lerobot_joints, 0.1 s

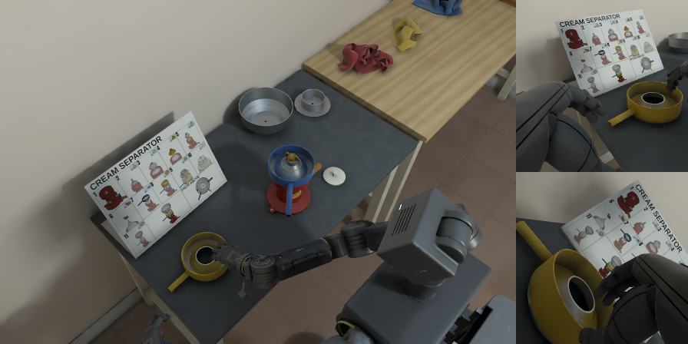R joints 36 -1 -69 84 -21 -73 58, 527 114 862, 38 -8 -92, 90 25 35, 34, tips 12 16 104, 18 63 105, 4 62 106, -10 63 102, -23 65 92. L joints 94 91 -125 101 -20 27 130, 443 360 941, 3 -61 -80, -97 17 -17, 64, tips 13 -1 104, 19 -78 105, 5 -78 105, -8 -34 56, -18 -32 50. Torso joints 762. Base. Camera 25 467 2117, 43 -43 -80, -71 -71 0
{"right_j1.pos": 35.6, "right_j2.pos": -1.0, "right_j3.pos": -69.1, "right_j4.pos": 83.9, "right_j5.pos": -20.8, "right_j6.pos": -72.5, "right_j7.pos": 58.0, "right_grip.pos": 42, "right_thumb_x.pos": 12.4, "right_thumb_y.pos": 15.8, "right_thumb_z.pos": 104.4, "right_index_x.pos": 18.0, "right_index_y.pos": 62.6, "right_index_z.pos": 105.2, "right_middle_x.pos": 3.8, "right_middle_y.pos": 62.4, "right_middle_z.pos": 105.7, "right_ring_x.pos": -10.2, "right_ring_y.pos": 63.3, "right_ring_z.pos": 102.2, "right_little_x.pos": -22.9, "right_little_y.pos": 64.8, "right_little_z.pos": 91.9, "left_j1.pos": 94.4, "left_j2.pos": 90.6, "left_j3.pos": -124.9, "left_j4.pos": 101.4, "left_j5.pos": -19.9, "left_j6.pos": 26.7, "left_j7.pos": 130.3, "left_grip.pos": 80, "left_thumb_x.pos": 12.8, "left_thumb_y.pos": -1.0, "left_thumb_z.pos": 104.3, "left_index_x.pos": 19.5, "left_index_y.pos": -77.7, "left_index_z.pos": 105.1, "left_middle_x.pos": 5.3, "left_middle_y.pos": -78.1, "left_middle_z.pos": 104.8, "left_ring_x.pos": -8.1, "left_ring_y.pos": -33.8, "left_ring_z.pos": 55.6, "left_little_x.pos": -18.0, "left_little_y.pos": -32.4, "left_little_z.pos": 49.7, "t1.pos": 761.7, "forward.pos": 0.0, "left.pos": 0.0, "turn_left.pos": 0.0}

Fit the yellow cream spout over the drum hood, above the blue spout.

{"right_j1.pos": 35.4, "right_j2.pos": -1.0, "right_j3.pos": -69.2, "right_j4.pos": 83.3, "right_j5.pos": -21.0, "right_j6.pos": -72.1, "right_j7.pos": 58.3, "right_grip.pos": 42, "right_thumb_x.pos": 12.6, "right_thumb_y.pos": 15.9, "right_thumb_z.pos": 104.4, "right_index_x.pos": 18.0, "right_index_y.pos": 61.8, "right_index_z.pos": 105.7, "right_middle_x.pos": 3.8, "right_middle_y.pos": 62.5, "right_middle_z.pos": 105.7, "right_ring_x.pos": -10.2, "right_ring_y.pos": 63.4, "right_ring_z.pos": 102.2, "right_little_x.pos": -22.8, "right_little_y.pos": 64.6, "right_little_z.pos": 91.9, "left_j1.pos": 94.4, "left_j2.pos": 90.6, "left_j3.pos": -124.8, "left_j4.pos": 101.4, "left_j5.pos": -19.9, "left_j6.pos": 26.7, "left_j7.pos": 130.3, "left_grip.pos": 80, "left_thumb_x.pos": 12.1, "left_thumb_y.pos": -0.8, "left_thumb_z.pos": 104.3, "left_index_x.pos": 19.5, "left_index_y.pos": -77.5, "left_index_z.pos": 105.1, "left_middle_x.pos": 5.3, "left_middle_y.pos": -78.5, "left_middle_z.pos": 104.7, "left_ring_x.pos": -8.2, "left_ring_y.pos": -33.8, "left_ring_z.pos": 55.1, "left_little_x.pos": -17.8, "left_little_y.pos": -32.4, "left_little_z.pos": 49.8, "t1.pos": 761.7, "forward.pos": 0.0, "left.pos": 0.0, "turn_left.pos": 0.0}
